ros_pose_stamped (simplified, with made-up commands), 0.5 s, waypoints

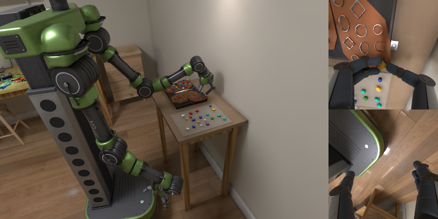R 257 -248 456, -29 8 -95, 73 -63 -28, 126, tips 0 -75 146, 12 74 147, -12 74 147. L 667 186 822, -6 -2 -100, 98 20 -6, 10, tips 0 14 129, 12 -13 130, -12 -13 130. Base. Camera 329 -868 1505, 5 81 -58, 99 -12 -9
right_pose: {position: {x: 0.2566, y: -0.2477, z: 0.4563}, orientation: {x: -0.894, y: -0.420, z: 0.116, w: 0.101}}
right_gripper: {position: 0.1261}
right_thumb: {thumb_x: 0.0000, thumb_y: -0.0748, thumb_z: 0.1456}
right_index: {index_x: 0.0115, index_y: 0.0736, index_z: 0.1467}
right_middle: {middle_x: -0.0115, middle_y: 0.0736, middle_z: 0.1467}
left_pose: {position: {x: 0.6674, y: 0.1863, z: 0.8223}, orientation: {x: -0.633, y: -0.774, z: 0.026, w: 0.018}}
left_gripper: {position: 0.0098}
left_thumb: {thumb_x: 0.0000, thumb_y: 0.0142, thumb_z: 0.1286}
left_index: {index_x: 0.0115, index_y: -0.0126, index_z: 0.1302}
left_middle: {middle_x: -0.0115, middle_y: -0.0128, middle_z: 0.1303}
base: {forward: 0.0000, left: 0.0000, turn_left: 0.000}

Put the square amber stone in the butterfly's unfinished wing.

right_pose: {position: {x: 0.2566, y: -0.2479, z: 0.4562}, orientation: {x: -0.894, y: -0.420, z: 0.116, w: 0.101}}
left_pose: {position: {x: 0.6668, y: 0.1846, z: 0.8223}, orientation: {x: -0.633, y: -0.773, z: 0.026, w: 0.018}}
left_gripper: {position: 0.0071}
left_thumb: {thumb_x: 0.0000, thumb_y: 0.0127, thumb_z: 0.1281}
left_index: {index_x: 0.0115, index_y: -0.0120, index_z: 0.1294}
left_middle: {middle_x: -0.0115, middle_y: -0.0109, middle_z: 0.1294}
base: {forward: 0.0000, left: -0.0001, turn_left: 0.000}
